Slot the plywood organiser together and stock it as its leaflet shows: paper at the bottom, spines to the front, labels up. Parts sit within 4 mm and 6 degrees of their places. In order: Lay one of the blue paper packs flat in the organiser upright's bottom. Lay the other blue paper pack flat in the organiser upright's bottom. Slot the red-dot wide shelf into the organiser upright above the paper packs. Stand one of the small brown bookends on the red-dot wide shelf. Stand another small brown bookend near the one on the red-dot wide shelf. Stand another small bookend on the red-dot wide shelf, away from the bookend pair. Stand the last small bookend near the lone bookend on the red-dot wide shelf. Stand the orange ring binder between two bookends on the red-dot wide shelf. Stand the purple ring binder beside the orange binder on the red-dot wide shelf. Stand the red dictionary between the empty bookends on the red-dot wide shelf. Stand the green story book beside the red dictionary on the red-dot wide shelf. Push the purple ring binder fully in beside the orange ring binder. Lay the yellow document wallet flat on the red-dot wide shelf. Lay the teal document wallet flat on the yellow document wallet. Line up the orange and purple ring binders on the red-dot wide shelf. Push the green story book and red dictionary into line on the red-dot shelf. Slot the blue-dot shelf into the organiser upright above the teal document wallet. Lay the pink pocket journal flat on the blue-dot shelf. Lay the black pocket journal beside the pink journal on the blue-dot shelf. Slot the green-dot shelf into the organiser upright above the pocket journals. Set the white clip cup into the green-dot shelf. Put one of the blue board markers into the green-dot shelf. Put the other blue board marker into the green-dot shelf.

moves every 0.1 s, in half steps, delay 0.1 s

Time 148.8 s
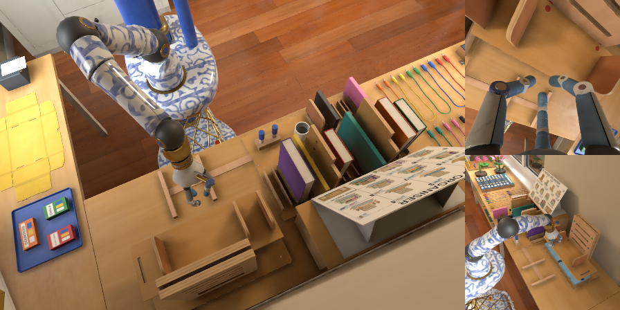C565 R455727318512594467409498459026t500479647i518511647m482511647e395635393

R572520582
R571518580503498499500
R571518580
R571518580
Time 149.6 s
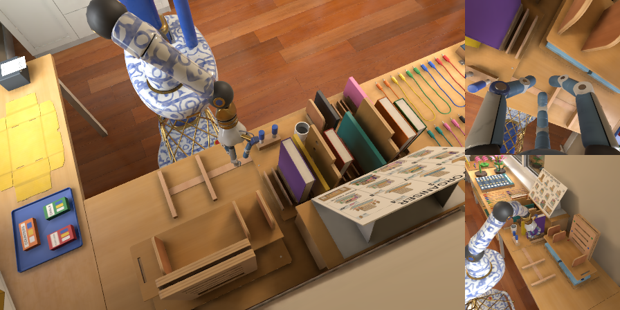C565 R487735355513594469409499459026t500479647i518511647m482511647e417628398

R573514579
R573514579
R573514579
R576514578503500499500
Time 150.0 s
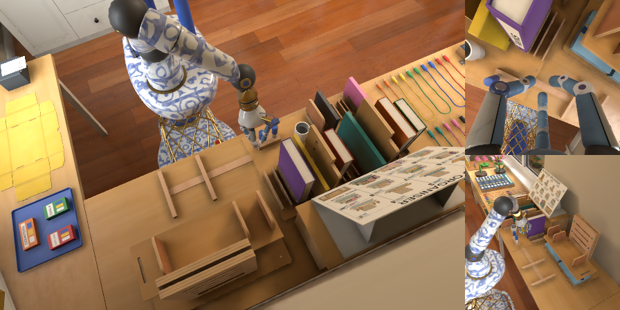C565 R502738371513594469409499459026t500479647i518511647m482511647e430629399

R577514576
R577514576
R577512574
R580512573
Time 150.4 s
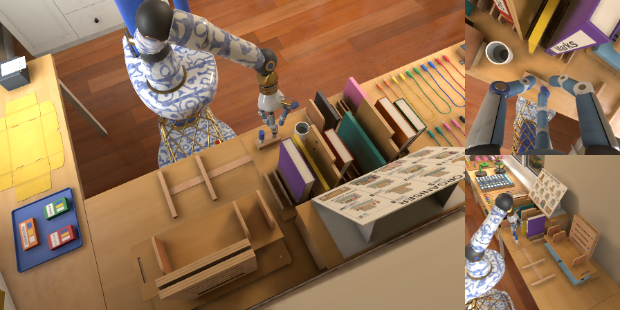C565 R518741387512594469409499459026t500479647i518511647m482511647e445634399

R580514573
R581514571
R582516569503500499500
R578518561
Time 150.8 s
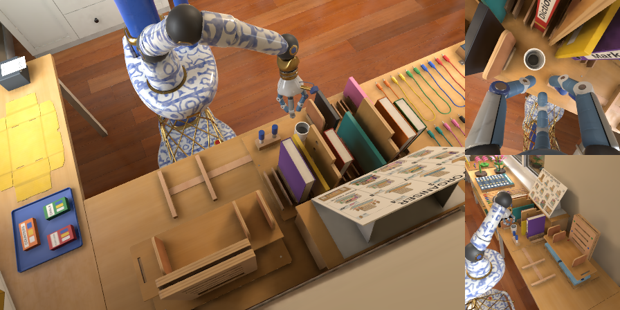C565 R533744401512594469409499459026t500479647i518511647m482511647e461642402

R573518554
R559514545
R541510530
R521504513
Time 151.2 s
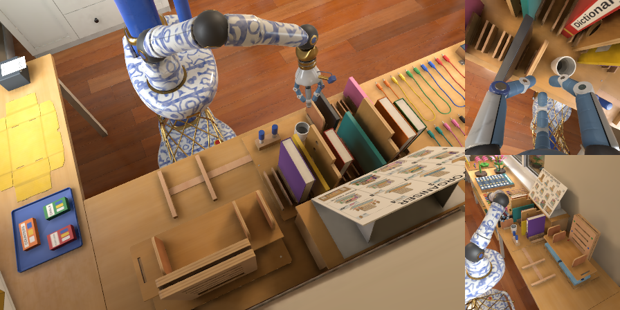C565 R551748414512595470409499459026t500479647i518511647m482511647e475651408

R507502503
R500500500
hold
hold
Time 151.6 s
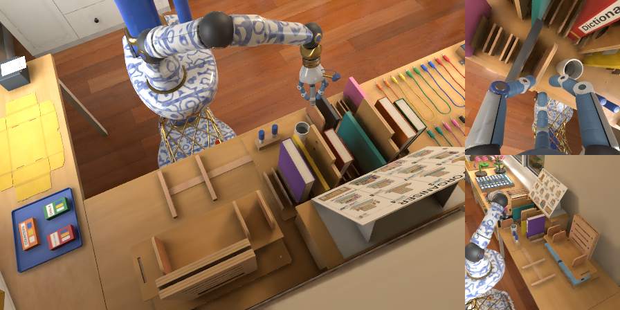C565 R553749416513595470409499459026t500479647i518511647m482511647e477653409

hold
R505518487498500499500
R511536474
R512542472498500499500
R507538479496502500500
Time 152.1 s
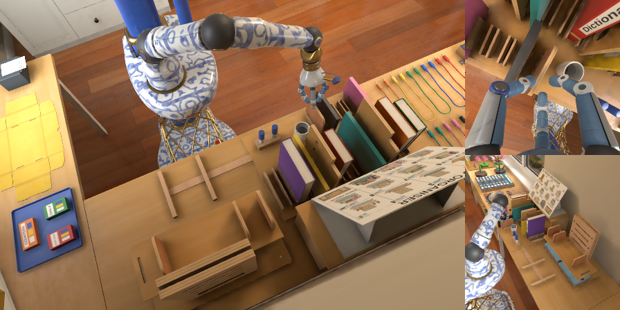C565 R555752413513594469409499459026t500479647i518511647m482511647e478655408

R504534491
R501532498
R500518500
R500506500
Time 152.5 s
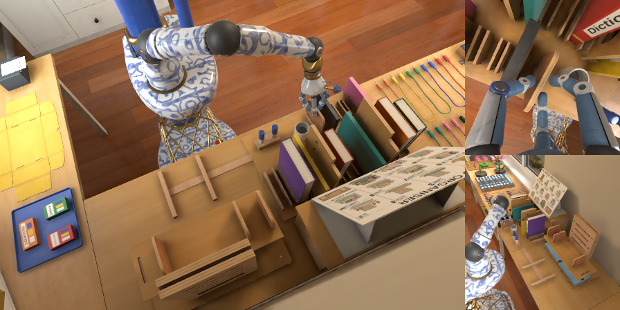C565 R556760411512594467408498460026t500479647i518511647m482511647e481660408

hold
Rt500504500i498498500m503498500
Rt500504499i496498499m504498499
Rt500511496i487492494m513492494
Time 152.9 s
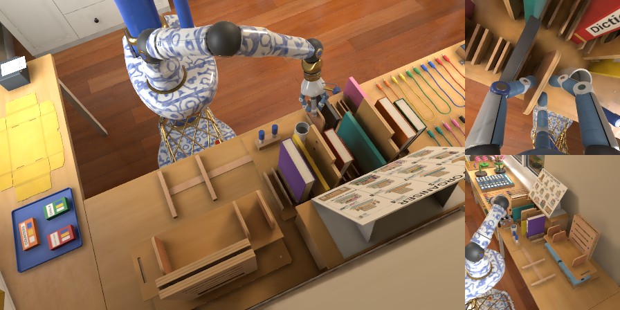C565 R556761411512594467408498460025t500479647i518510647m482510647e481661408

Rt500502499i498499499m502499499
Rt500506497i493496496m507496496
Rt500514493i487491491m514491491
Rt500521488i478486484m522486484
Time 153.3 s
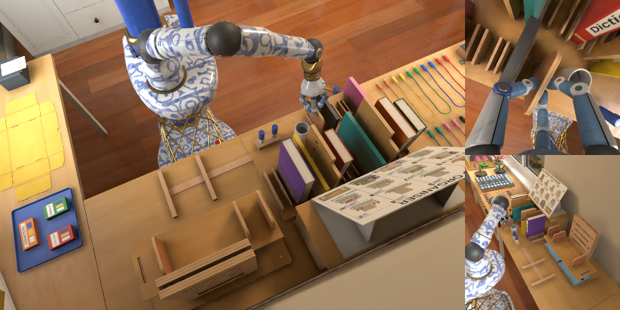C565 R556761411512594467408498460010t500485645i510507644m490507644e481661408

Ri482487487m517487487
Rt500521488i485487488
Ri486487489m514487489
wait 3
Ri486486488m514486488
hold
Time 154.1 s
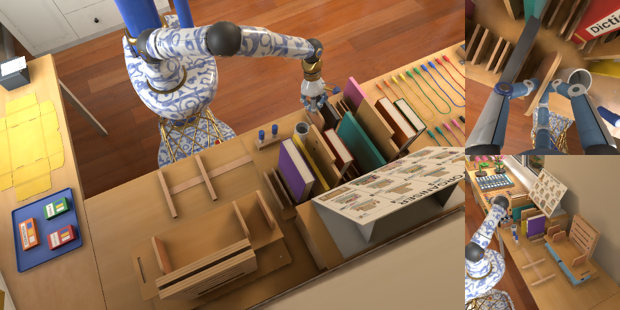C565 R556761411513594467408498460003t500486645i506506642m494505642e481660408

Rt500521487i487485488m513485488
hold
R498496499
R498478499
R500458500i488485489m512485489
R499446502
R501438503
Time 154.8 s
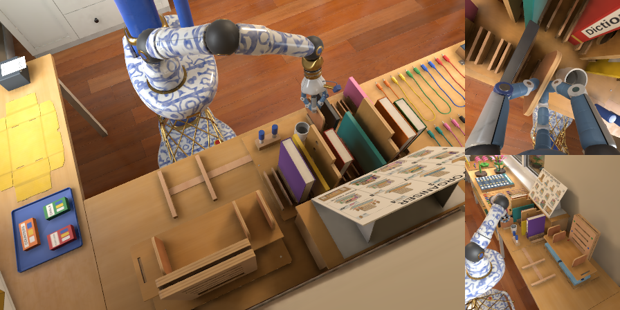C565 R556757411513594467408498460003t500486645i506505642m494505642e480658408

R499428502
R499420502
R500420500t500522487i489484490m511485490
R502426501
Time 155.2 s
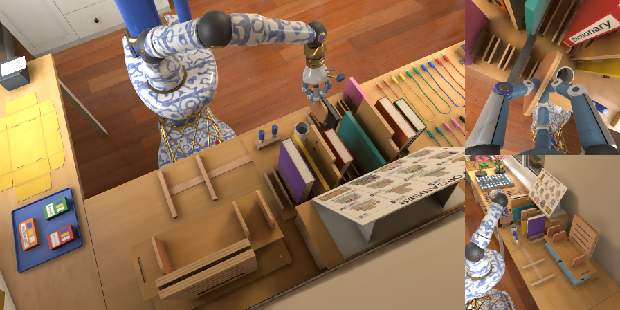C565 R556742411513594467408499460003t500486645i506505642m494505642e476651409

R502440501
R499456502
R500476500500500500500
Rt500522486i490484489m510484490
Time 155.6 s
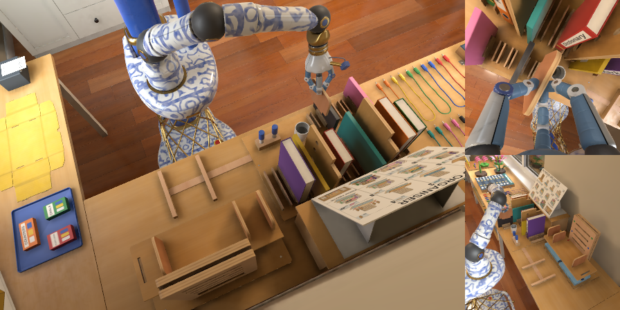C565 R556729411513594467408498460003t500486645i506505643m494505642e473647410

hold
hold
Ri491484490m509485490
hold
hold
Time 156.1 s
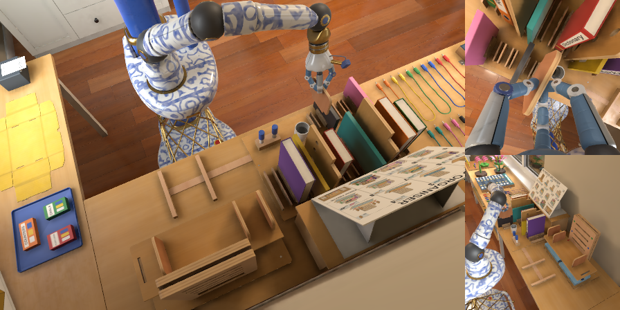C565 R556728411513594467408498460003t500486645i506505642m494505642e472647411

R478482491
R457464480t500523486i492484491m508484491
R437446469
R431438462
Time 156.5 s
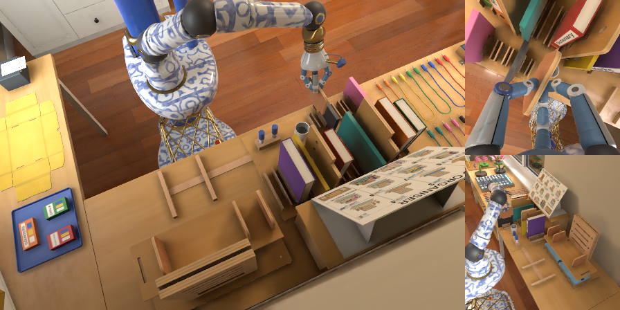C565 R550723408513594467408499460003t500486645i506505643m494504643e468643409

R429432453
R429432446499500502500t500523485i493483491m507484491
R432438439
R435442432497500501500
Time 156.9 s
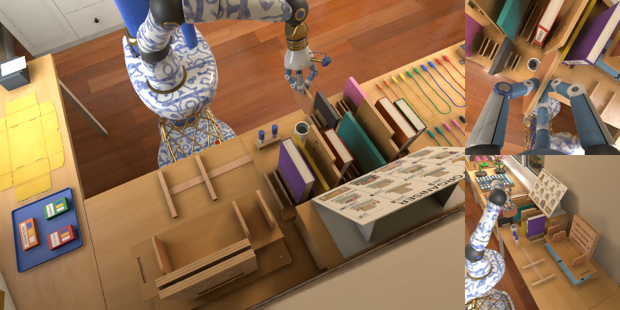C565 R536710398513594467408499460003t500485645i506504643m494504643e451631408

R438448422
R440454416t500524485i494483492m506484492
R439464413499500502500
R440470412
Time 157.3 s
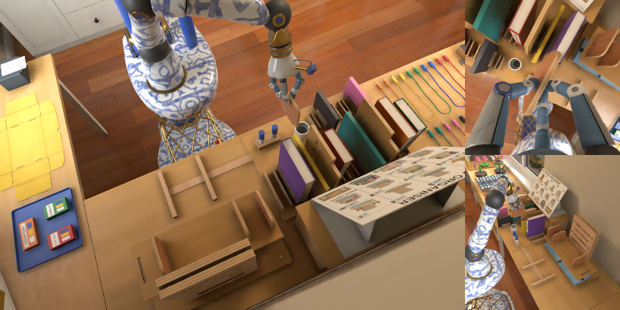C565 R523699382513593467408499460003t500485645i506504643m494504643e436625409

R439476409e453496489
R439482409
R436486410
R435488412497500501500
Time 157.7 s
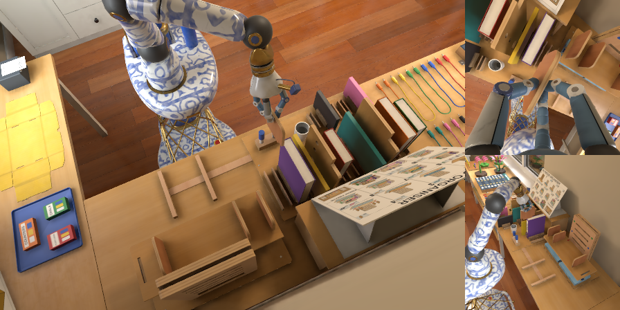C565 R509695363513593467409499459003t500485645i506504643m494504643e425623408

R432490413
R431492412
R428494413
R426496417
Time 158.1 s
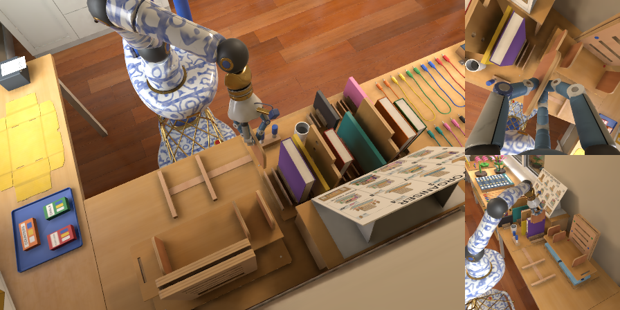C565 R495693344513593467409498459003t500485645i506504643m494504643e417624405

R426498419
R425498421497500501500
R422498422
R420500423
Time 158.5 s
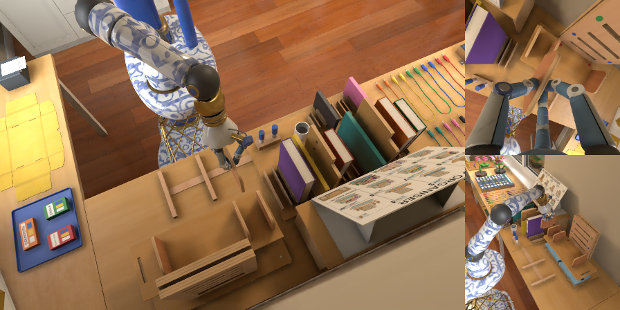C565 R479693327513593466409498459003t500485645i506504643m494504643e409627400

R417500424
R416502426t500525484i495483492m505484493
R415502429497502501500
R414504431
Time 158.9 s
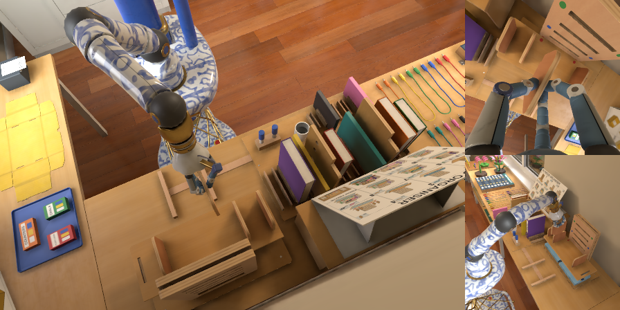C565 R462693312513593466409498459004t500485645i506504643m494504643e401632395

R411504432
R411506432
R411510434
R409514438
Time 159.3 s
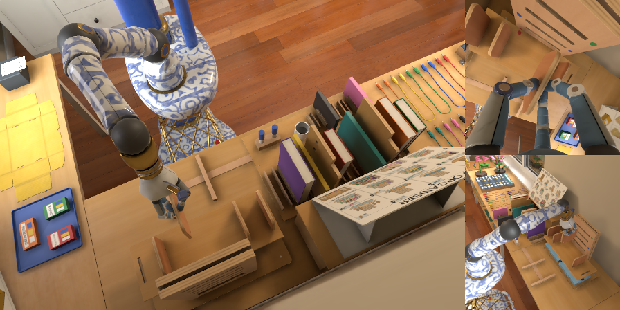C565 R445694299513593466409498459004t500485645i506504643m494504643e394638390

R408518440497500501500
R410522440
R413534444
R417546445
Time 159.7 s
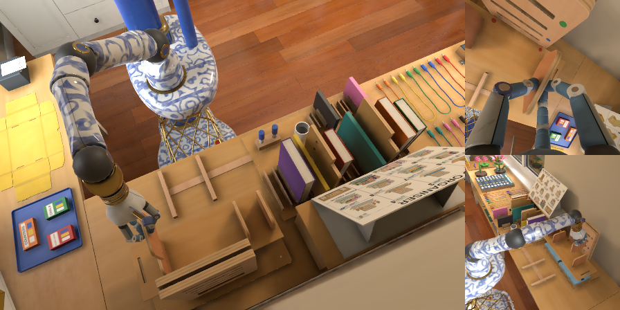C565 R424699285513593465409498459004t500485645i506504643m494504643e388647384

R425558447497500501500
R435568449
R446576453497502501500
R459578459
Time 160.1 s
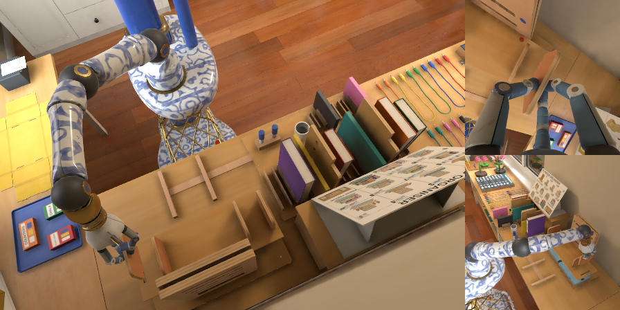C565 R409712274513593465409497459004t500485645i506504643m494504643e385658376

R475566468497500501500
R486550477
R494526489
hold
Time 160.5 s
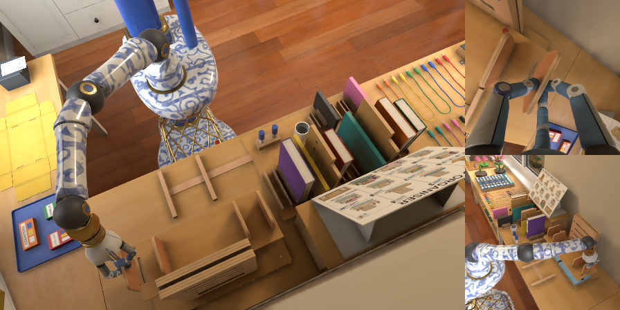C565 R404725268513593464409497459004t500485645i506504643m494504643e386669371

hold
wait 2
R500500500
R501504503
R503508503
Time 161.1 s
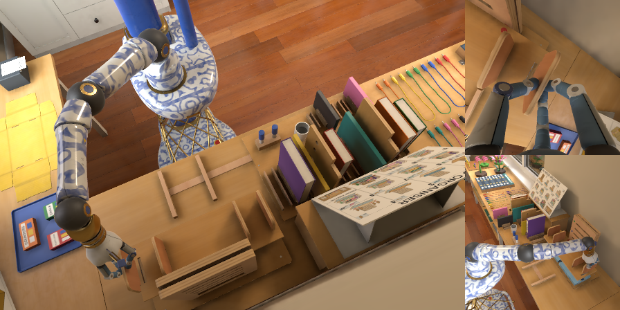C565 R404726268512592464409496459004t500485645i506504643m494504643e385669371

R502510505
R502510505502500501500
R502508505
R504508506502500501500
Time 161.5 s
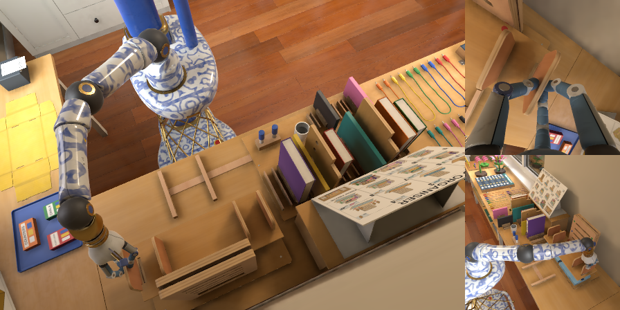C565 R404728268512593464409496459004t500485645i506504643m494504643e384669372

R502510505
R502510505502502501500
R503510503
R503508503502500501500
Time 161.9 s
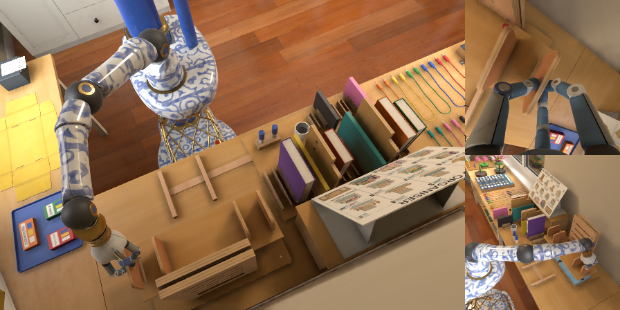C565 R405730269511593465409496460004t500485645i506504643m494504643e384669372

R501510503
R501510503
R499510502
R499510502
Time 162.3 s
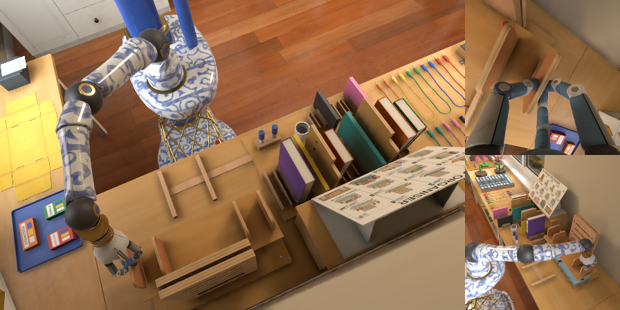C565 R405732270511593466409496460004t500485645i506504643m494504643e384670372

R500512500
R500512500
R500514500
R498514499
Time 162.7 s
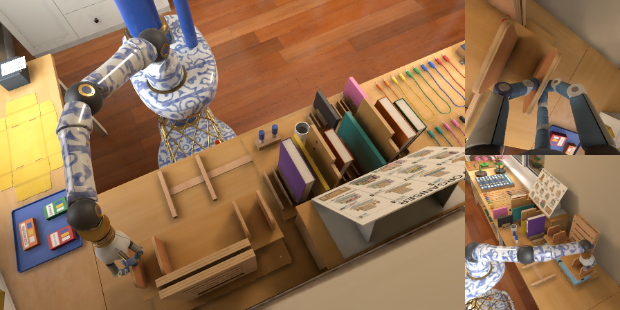C565 R405734270511593466409496460003t500485645i506504643m494504643e383671372

R498514499
R498514499
R498514499
R499514497
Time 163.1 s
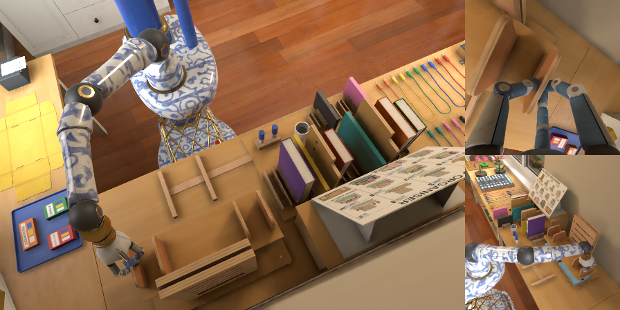C565 R405737270511593466409496460003t500485645i506504643m494504643e383672371

R498516499
R500500500500500500500
hold
hold
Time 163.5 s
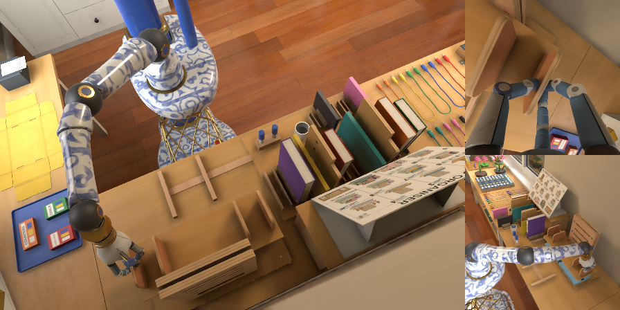C565 R405737270512593466409497460003t500485645i506504643m494504643e383672371

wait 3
Rt500522486i495487493m505487493
R500502500501500503500t500510495i498495498m502495498
Rt500499500i501500500m499500500
Rt500499500i501500500m499500500
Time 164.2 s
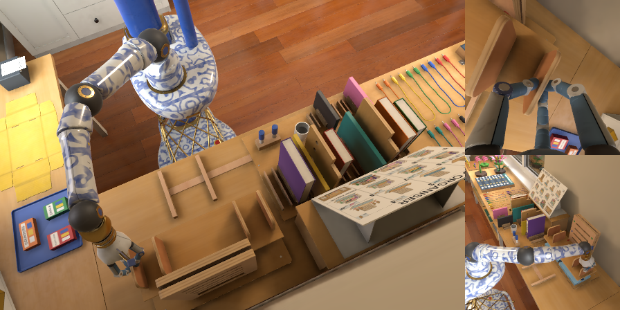C565 R405737270511593466409496460004t500485645i506505643m494504643e383672371

Rt500499500i502500500m498500500
Rt500499500i502501500m498501500
Rt500496499i505502500m495502500
Rt500494500i510505502m490505502
